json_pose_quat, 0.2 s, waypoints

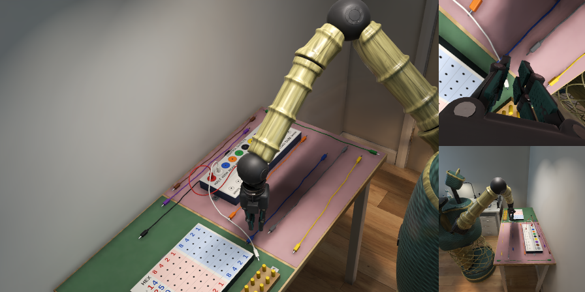R 605 45 92, 1 -5 -100, -97 -25 0, 17. Base. Camera 189 974 1270, 37 -67 -65, -90 -42 -9
{"arm": {"position": [0.605, 0.045, 0.092], "rotation": [0.016, 0.790, -0.613, 0.019], "gripper": 0.017}, "base": [0.000, 0.000, 0.000]}

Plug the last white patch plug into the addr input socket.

{"arm": {"position": [0.605, 0.072, 0.071], "rotation": [0.001, 0.877, -0.481, 0.004], "gripper": 0.016}}
